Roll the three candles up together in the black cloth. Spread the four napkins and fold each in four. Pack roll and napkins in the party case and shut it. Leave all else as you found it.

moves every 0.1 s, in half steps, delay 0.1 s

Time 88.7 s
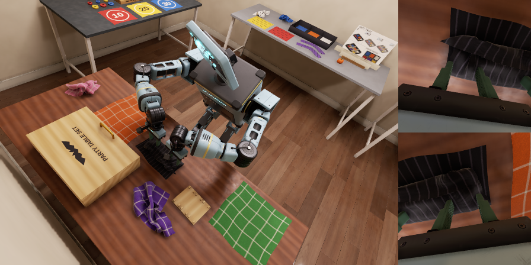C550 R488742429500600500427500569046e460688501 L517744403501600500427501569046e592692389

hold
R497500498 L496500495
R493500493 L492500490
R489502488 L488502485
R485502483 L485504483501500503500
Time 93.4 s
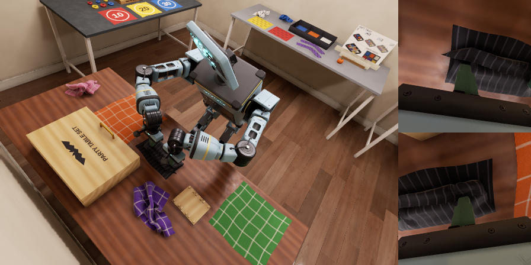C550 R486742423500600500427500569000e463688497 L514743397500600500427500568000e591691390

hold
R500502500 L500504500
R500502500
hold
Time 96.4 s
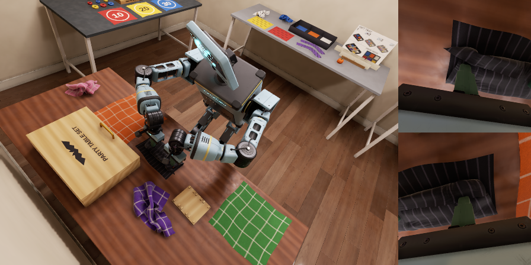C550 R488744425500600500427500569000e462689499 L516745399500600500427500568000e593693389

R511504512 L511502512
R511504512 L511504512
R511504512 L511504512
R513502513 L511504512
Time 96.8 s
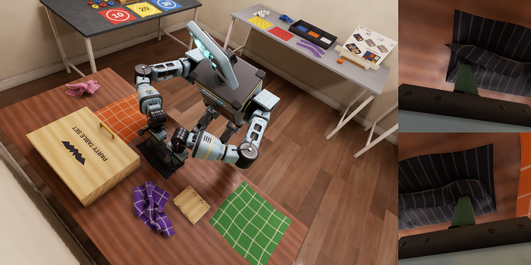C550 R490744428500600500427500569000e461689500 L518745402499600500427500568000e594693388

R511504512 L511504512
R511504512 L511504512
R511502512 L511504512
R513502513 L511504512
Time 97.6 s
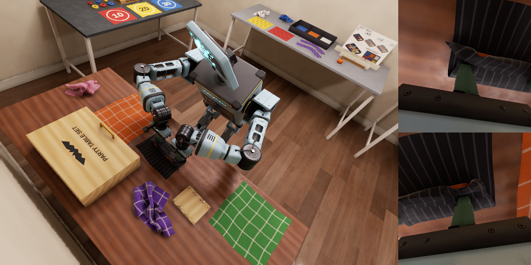C550 R495744433500600500427500569000e459690502 L523745407499600500427500568000e598694386

R511502512 L511504512
R507504507 L507504507499500497500
hold
hold
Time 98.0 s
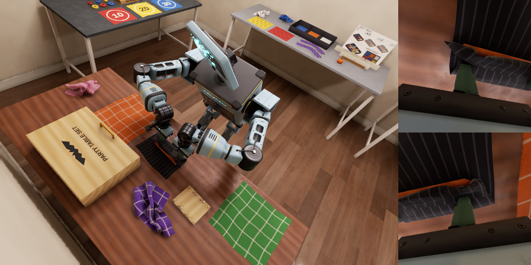C550 R497744435500600500427500569000e459690503 L525745409500600500427500568000e598694386

hold
R501496503501500498512 L502496501500500500512
R502488504501498498500 L502488501500502500500
R502480504500494500500 L501480503502506501500
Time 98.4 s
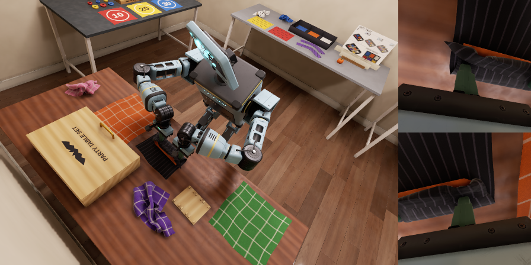C550 R497743435500600500427500569002e459690503 L525745409500600500427500568002e598694386

R502476504500490500500 L502476504502512501500
R501484503500478500500 L501484503500522500500
R500492500500468500500 L498492503500532500500
R499498497501464498500 L496498502500536500500
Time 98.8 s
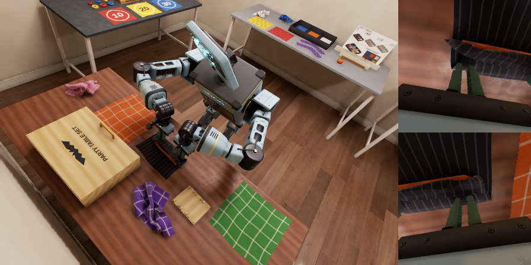C550 R498739436500600500421500562012e459688503 L525741410500600500434500575012e599692386

R501500498501462498500 L497500501500538500500
R501500498500460500500e500496500 L497500501500540500500e496494502
R500500500500462500500 L498500503500538500500
R500500500500462500500 L498500503500538500500
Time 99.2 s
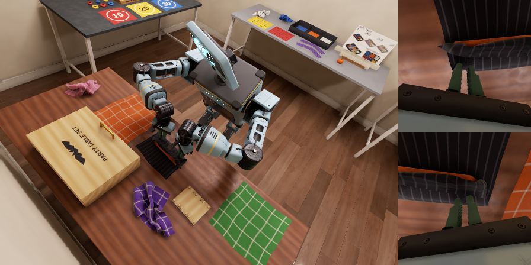C550 R498739436501600500406500533012e459688503 L524741410500600501461499592012e598691387

R501500498500462500500 L496500502500538500500
R501500498500462500500 L497500501499538502500
R500500500500462500500 L499500502499538502500
R500500500500460500500 L499500502500540500500
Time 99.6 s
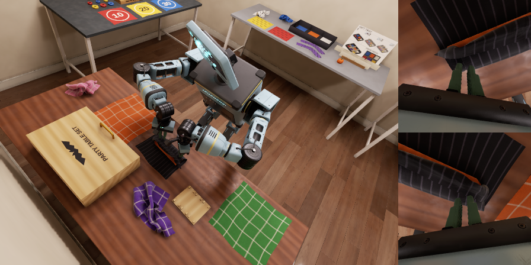C550 R498739436500600500400500509012e459688503 L524741411500600501485499599012e597692387

R500500500500460500500 L496500502498540499500
R499500497500462500500e500496500 L496500502498538499500
R501500498500462500500 L496500502500538500500e500494500
R500498500500462500500 L496498502500538500500
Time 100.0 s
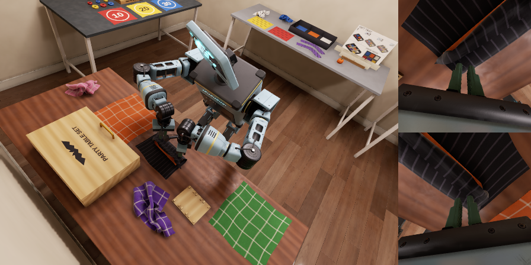C550 R498739435500600500403500476012e459688502 L523741411500600500518500598012e596692387

R500500500500462500500 L497498501500538500500
R500500500500462500500 L498500503500538500500
R501500498500462500500 L499500502500538500500
R501500498500462500500 L496500502500538500500
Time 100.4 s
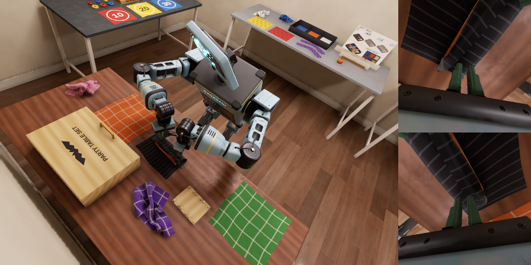C550 R498739435500600500412500452012e459689502 L523740412500600500542500591012e596692387

R501500498501464498500 L496500502500536500500
R498500499501470498500 L497500501499530502500
R498500499500478500500 L500500500499522502500
L500500500500512500500
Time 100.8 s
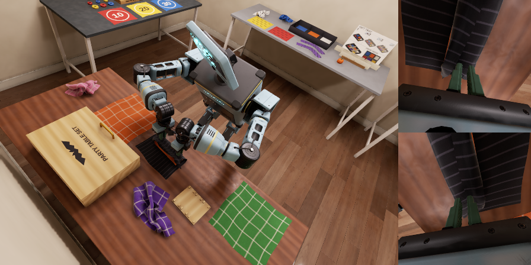C550 R498739435501600501428501431012e459690502 L522740412500600500565500576012e595692388

R502498501500496500500
R500500500
Re500494500
Le500492500
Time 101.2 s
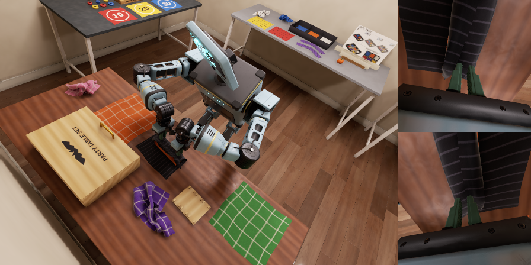C550 R498739435501600501432501427012e459689502 L522740412500600500569500573012e595692388

hold
hold
R498498499500500500540 L498498496500500500540
R496494495497500501540 L496494492500500500540
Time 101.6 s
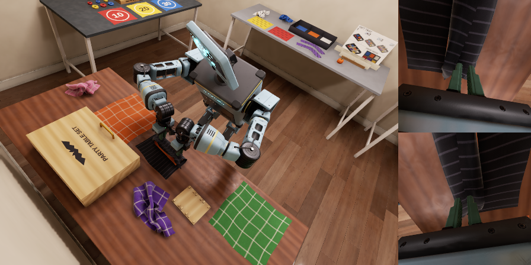C550 R498739435501600501432501427012e459689502 L522740412500600500569500573012e595691388

R491490492497500501540 L492488487500500500540
R488488489500502500531 L488488485500500500531
R486488488 L486490481
R486494488 L486494481
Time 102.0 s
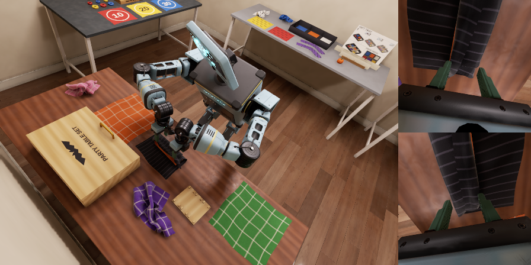C550 R496737433500600500431500428062e460688502 L520738409500600500569500573062e594690388

R483498489499500502500 L486498481
R483504489 L486504481
R490512493 L492512487
R495520497 L496520495
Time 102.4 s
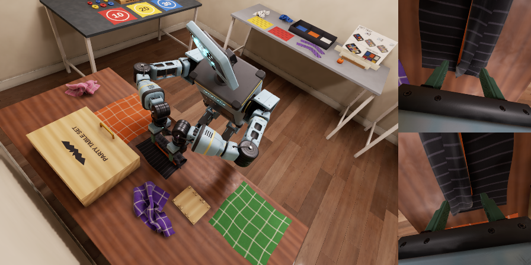C550 R493737431500600500431500428062e460688501 L517738405500600500569500573062e592691389

R498524499 L498524499
R498524499 L498524499
R500520500 L500520500
R500514500 L500514500
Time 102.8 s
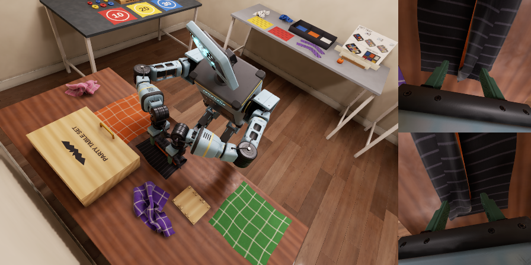C550 R492741430500600500431500428062e460691501 L517742405500600500569500573062e592693389

R500508500 L500508500
hold
hold
hold
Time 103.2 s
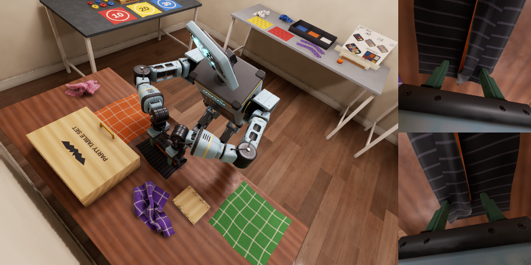C550 R492743430500600499431500428062e460692501 L517745405500600500569500573062e592694389

R500500500500500500460 L500500500500500500460
R500500500500500500460 L500500500500500500460
R500500500500500500460 L500500500500500500460
R500500500500500500460 L500500500500500500460
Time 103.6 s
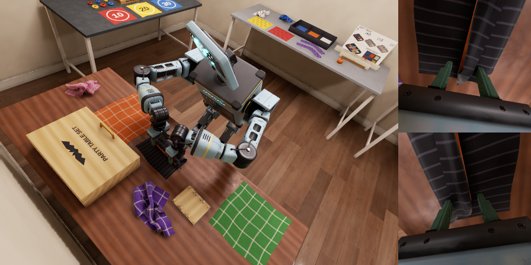C550 R492743430500600499431500428036e460692501 L517745405500600500569500573034e592694389

R500500500500500500490 L500500500500500500473
R500500500500500500486
hold
hold
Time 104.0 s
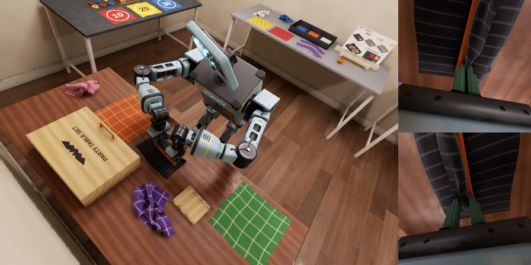C550 R492743430500600499431499428011e460692501 L517745405500600500569500573002e592694389

hold
hold
hold
hold
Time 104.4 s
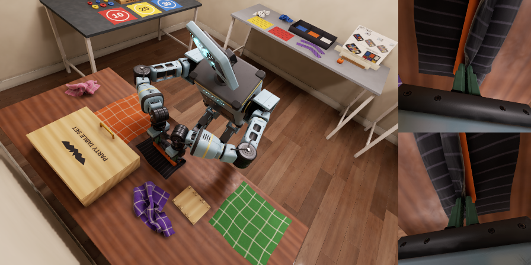C550 R492743430500600499431499428006e460692501 L517745405500600500569500573002e592694389

R502494504499498502500 L503492502499500502500
R504486505496498502500 L505486503495500504500
R507478507494500505500 L507476507492500504500
R509472511493500507500e495476511 L509472511491500506500
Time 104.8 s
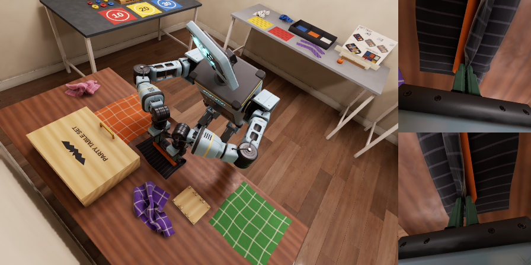C550 R493741431499600497432497427006e459691502 L518743405498600498569503573002e593693388

R511472512492500509500 L513472513492500509500
R512476515490500508500 L514474515492500509500
R515482517490498508500 L518482520490500508500
R519486522492498509500 L520488523490500508500e519484493
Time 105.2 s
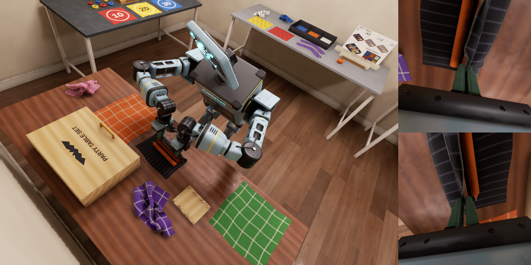C550 R496735435492599489432486428006e458686505 L521736409491599490568513572002e597689387

R520492523492500509500 L520492523490500508500
R520492523490500508500 L523492523490500508500
R520496523490500508500 L522498525490500508500
R521502522490500508500 L520504523490500508500
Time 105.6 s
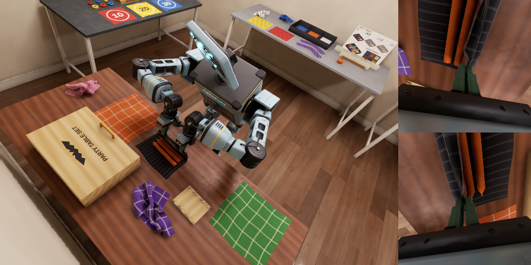C550 R500733439486597483434478429006e457685507 L525735414486598483567522571002e600687386

R521510522492500509500 L520510521490500508500
R519514522492500509500 L520514521492500509500
R519516522492500509500 L521516522492500509500
R519516522490500508500 L520516521490500508500
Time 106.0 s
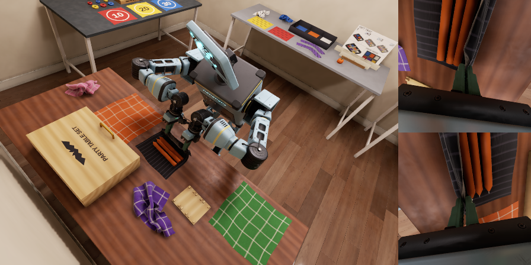C550 R504736444479594475435467431006e456685508 L530737419479595475565533569002e602688385

R518520520490500508500e502498497 L516520518490500508500
R513524516492500509500e501500496 L515524517490500508500
R511526512492500509500 L513528513490500508500
R512528511491500506500 L510528510490500508500
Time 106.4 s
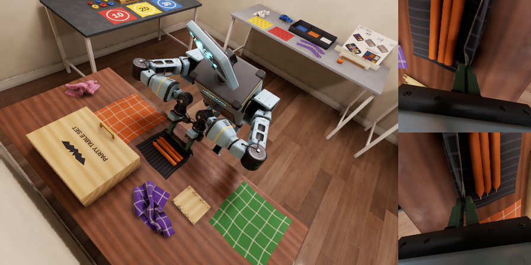C550 R508741448473591468438458434006e457686507 L533742423473591468563542566002e602691385

R509524508494500505500 L509524508493500507500
R505518506495500504500 L505518506495500504500
R502510504 L503510502
R502502501499500502500 Le501494498
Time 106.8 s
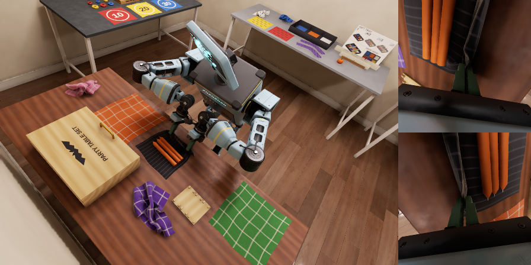C550 R509745449470589464439454436006e457689506 L534746424470588464561547564002e601693385

R500500500
L500498500
hold
L500500500499500502500
L500500500
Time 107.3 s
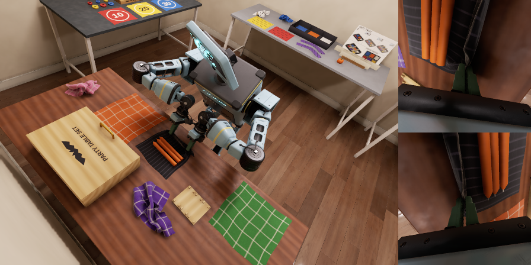C550 R509745449470588464439453436006e457689505 L534746424470589464561546564002e601693385

R500500500500500500538 L500500500500500500540
L500500500500500500540
L500500500500500500538
hold
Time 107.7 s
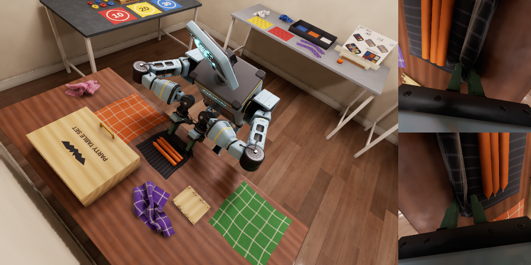C550 R509745449470588464439453436039e457689505 L534746424470588464561547564027e601693385

hold
hold
hold
hold
R502494501501500498500 L502494501501500498500
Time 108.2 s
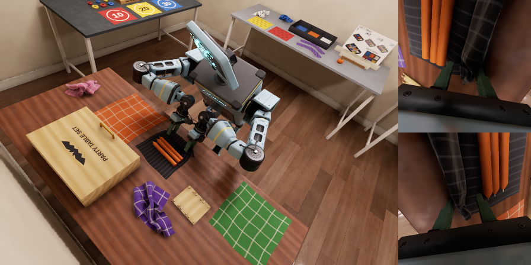C550 R509745449470588464439453436044e457689505 L534746424470588464561547564044e601693385

R502486504504500498500 L503486502504500498500
R503476507505500496500 L505478503505500496500
R504470508506500495500 L507472507506500495500
R504466508506500495500 L507466507506500495500
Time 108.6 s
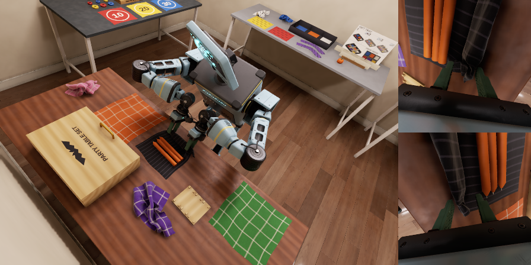C550 R510740451473590467438457434044e457686506 L535742425472590467562543565044e602690385

R504466508506500495500 L508466506506500495500
R502468504506500495500 L506468502507500493500
R497470501509500494500 L501470498509500494500
R488474497510500492500 L496472492509500494500
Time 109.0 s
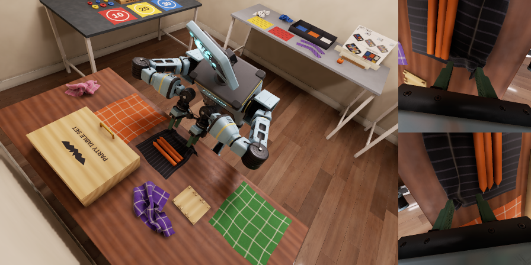C550 R510734452476593471437462432044e457683507 L537735426476593471564537567044e603687385

R483476493510500492500 L493476486510500492500
R480476491510500492500 L488476482511500491500
R480478491508500491500 L490478483510500492500
R483484493507502493500 L492482487507500493500
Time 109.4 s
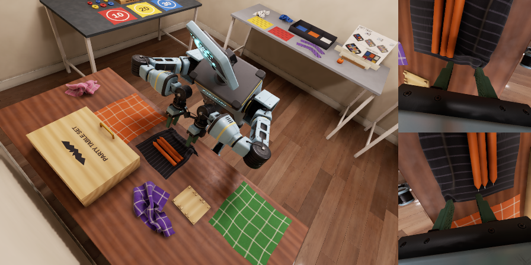C550 R507729450481596478435472430044e456681510 L535730423482596479566528570044e604685385

R489488495505502496500 L494488491503500495500
R495494497504500498500 L496494495
R498498499 L499498497500500500500
hold
